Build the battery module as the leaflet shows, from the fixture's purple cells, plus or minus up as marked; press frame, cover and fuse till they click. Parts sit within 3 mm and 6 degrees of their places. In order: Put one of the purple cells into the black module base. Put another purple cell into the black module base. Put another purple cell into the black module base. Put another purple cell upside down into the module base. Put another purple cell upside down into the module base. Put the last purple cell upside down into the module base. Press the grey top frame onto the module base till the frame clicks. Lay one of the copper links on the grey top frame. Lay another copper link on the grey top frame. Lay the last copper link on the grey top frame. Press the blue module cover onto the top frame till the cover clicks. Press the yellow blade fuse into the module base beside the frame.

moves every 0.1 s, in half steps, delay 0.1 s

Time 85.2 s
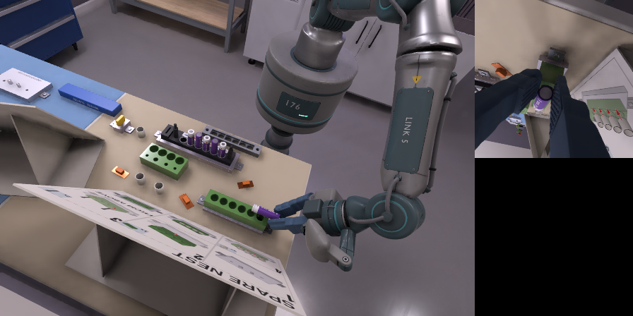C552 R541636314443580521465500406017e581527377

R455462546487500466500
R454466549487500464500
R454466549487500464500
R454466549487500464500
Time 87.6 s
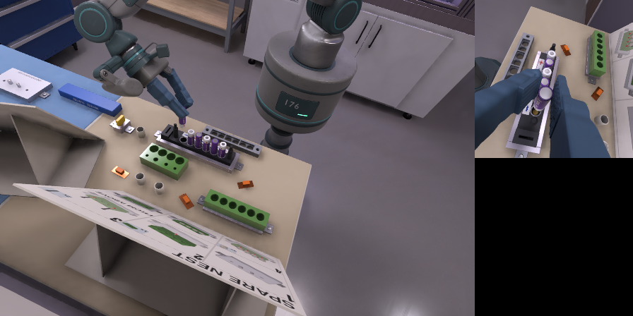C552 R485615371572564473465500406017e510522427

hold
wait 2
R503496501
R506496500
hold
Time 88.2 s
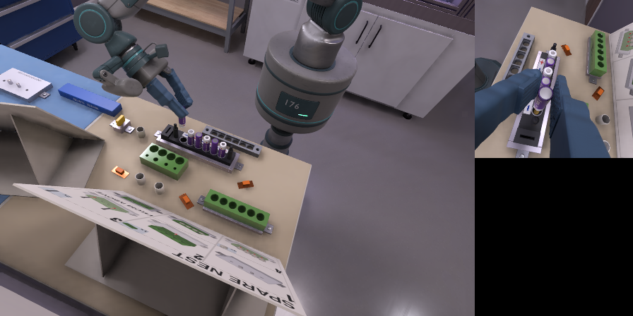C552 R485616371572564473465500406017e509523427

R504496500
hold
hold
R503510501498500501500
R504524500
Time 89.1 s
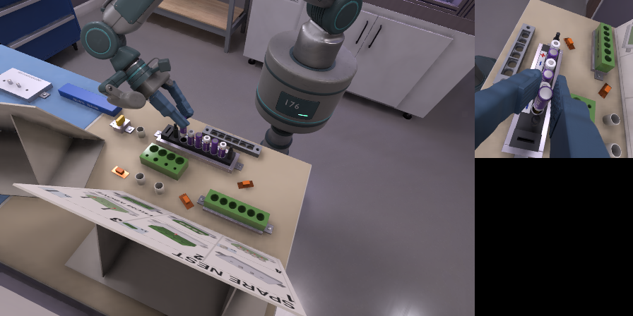C552 R485626370572564473465500406017e507528425

R503532501
R503524501
R503516501
R503508501
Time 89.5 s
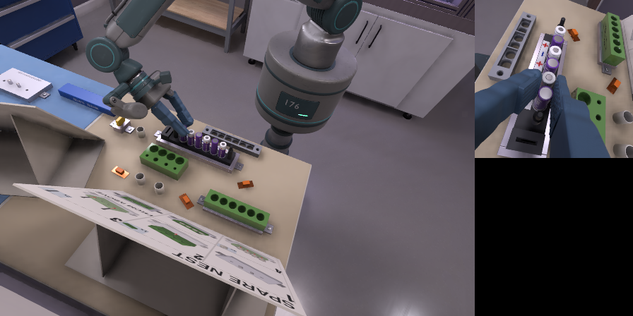C552 R486633370572564473465499406017e505532424

hold
hold
hold
R503498503500500500510
R503498503500500500508
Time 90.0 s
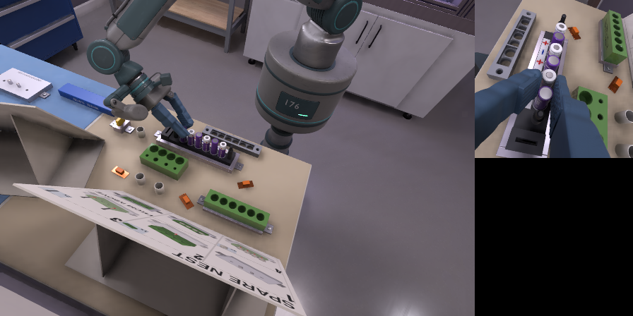C552 R486634370572564473465499406017e505533424

hold
hold
R502490499
R501476497
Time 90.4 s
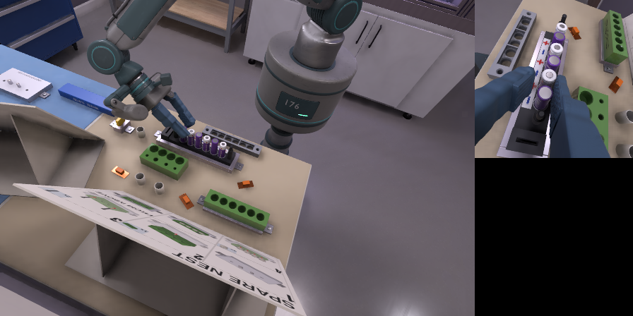C552 R486634371572564473465500406025e505533424

R504458499501500502523
R509440501502500506500
R522440507505500513500
R538458509509500524500
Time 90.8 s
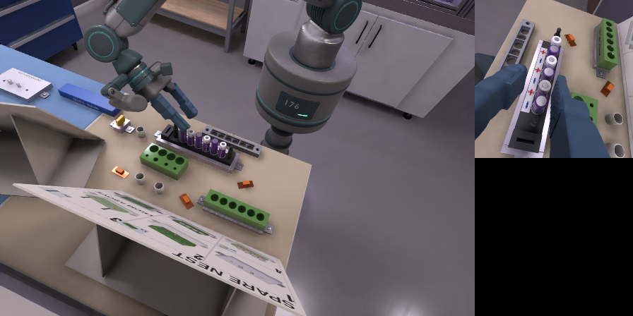C552 R486625370570566473465500406046e507527425

R551482510512500532500
R554496511514500535500
R554506513514498535500
R553512514514498535500
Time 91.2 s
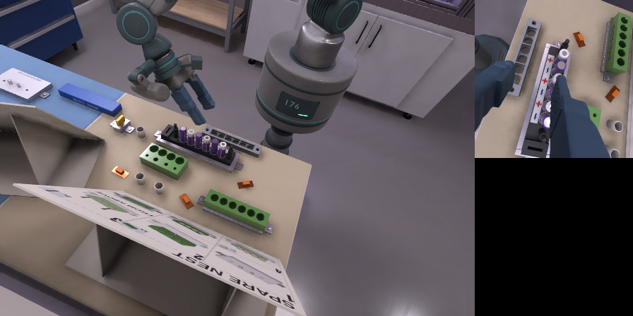C552 R496622372552583479465499407048e521509426

R552520512515500535500
R550522513515500535500
R547526512514500535500
R545530511514500536500
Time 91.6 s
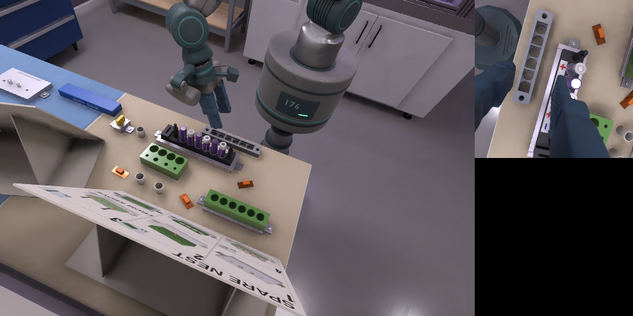C552 R507627375530595488465500406048e535498426

R543536511515500535500
R538538511515500535500
R531538509511500528500
R519536506506500515500
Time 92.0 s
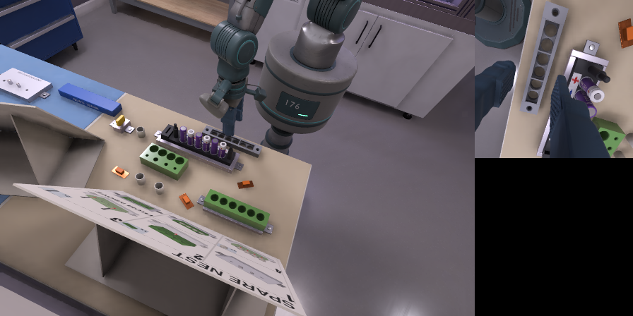C552 R515635377505600498465500406048e546493422

R508528503502500506500
R503512501501500502500
R503500501
hold
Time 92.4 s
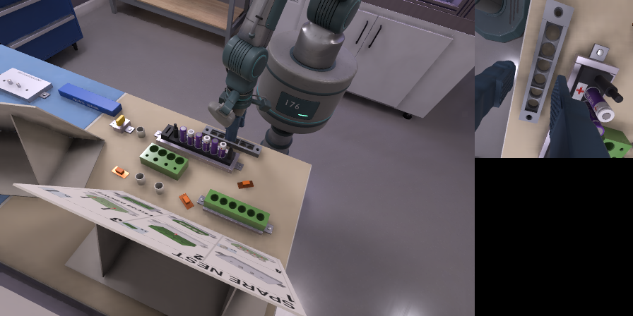C552 R516640377500600500465500406048e547495418

hold
R501504502
R501510504
R503522503
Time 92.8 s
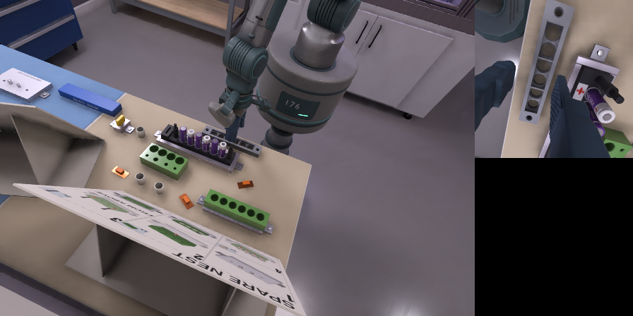C552 R516641377500600500465500406048e547496418

R503532503
R503536501501500502500
R501532502
R503520503
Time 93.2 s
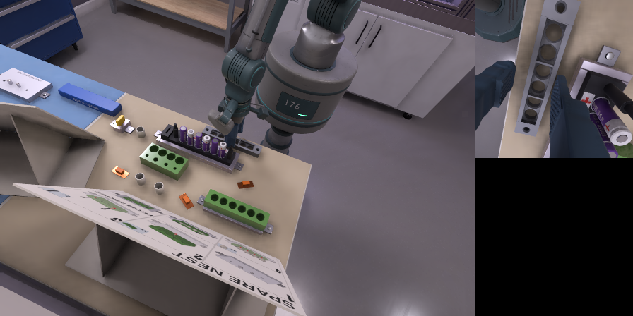C552 R516648377500600500465500406048e544499414

R503508503500500500476
R503500503
R503498503
hold
